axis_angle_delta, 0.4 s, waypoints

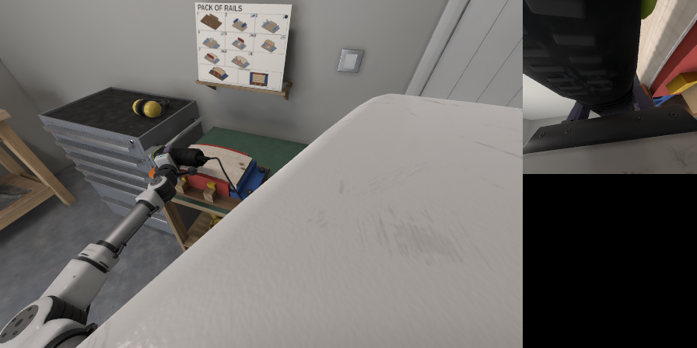R 896 -365 180, 75 -65 -13, -22 -5 -97, 61. Base. Head -52 42. Camera 223 -66 665, 46 -58 -67, -79 -62 0

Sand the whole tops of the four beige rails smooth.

position: 0.0 0.1 0.2; rotation: 0.03 0.99 -0.12 1.4; gripper: 5.1
base: 0.0 0.0 0.0
head: 0.3 0.1
